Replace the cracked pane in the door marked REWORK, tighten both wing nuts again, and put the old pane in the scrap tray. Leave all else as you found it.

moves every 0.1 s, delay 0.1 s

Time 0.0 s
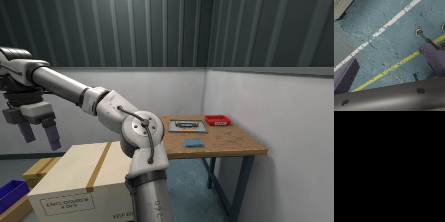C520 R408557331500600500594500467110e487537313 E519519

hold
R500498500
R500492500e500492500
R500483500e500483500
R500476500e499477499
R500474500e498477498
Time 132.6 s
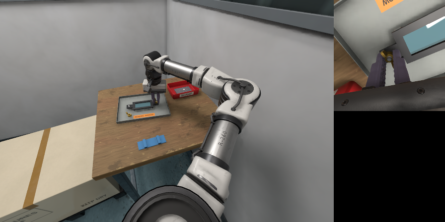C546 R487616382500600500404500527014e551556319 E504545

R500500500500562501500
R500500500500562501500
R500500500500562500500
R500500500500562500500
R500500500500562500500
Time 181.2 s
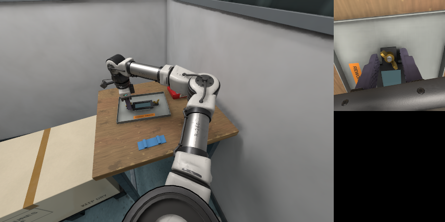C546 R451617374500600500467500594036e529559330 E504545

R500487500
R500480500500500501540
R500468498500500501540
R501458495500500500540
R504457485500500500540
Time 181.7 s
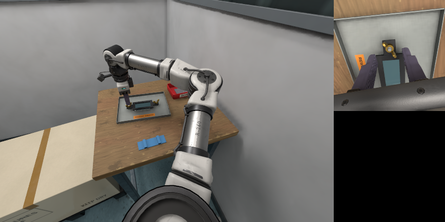C546 R451603373500600500467500594057e529552328 E504545

R508461475500500500540
R511466469500500500538
R510471469e516486488
R507479476
R505486484
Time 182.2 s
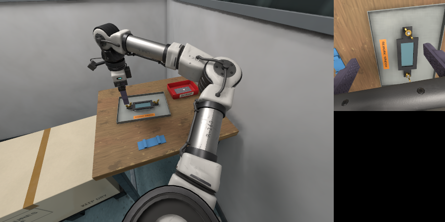C546 R456586360499600501467499595110e536543322 E504545

R503493492
hold
hold
hold
hold
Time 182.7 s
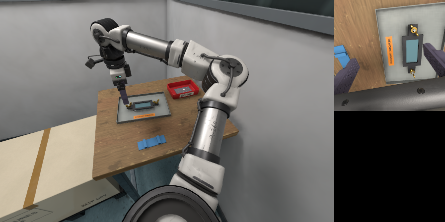C546 R456584357500600500467500595110e537542321 E504545

hold
hold
hold
hold
hold
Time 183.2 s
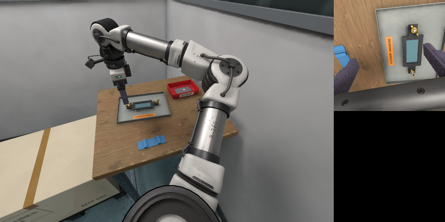C546 R456584357500600500467500594110e537542321 E504545

hold
hold
hold
hold
hold
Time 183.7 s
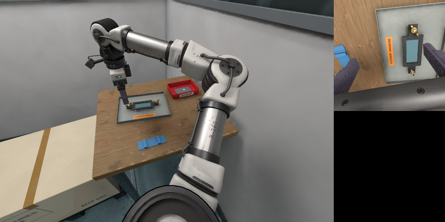C546 R456584357500600500467500594110e537542321 E504545

done
